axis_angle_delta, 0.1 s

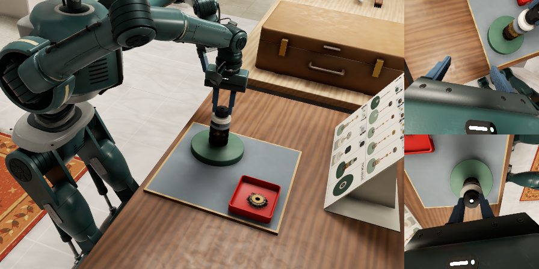R 451 50 1016, 0 0 -100, -99 -15 0, 32. L 383 249 1021, 43 -25 -87, -52 -85 -1, 91. Base. Camera 689 -942 1636, -23 79 -57, 94 34 8

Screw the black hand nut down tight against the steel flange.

right position: 0.0 0.0 -0.1; rotation: 0.03 0.00 -1.00 14.8; gripper: 0.0
left position: 0.0 0.0 0.0
base: 0.0 0.0 0.0
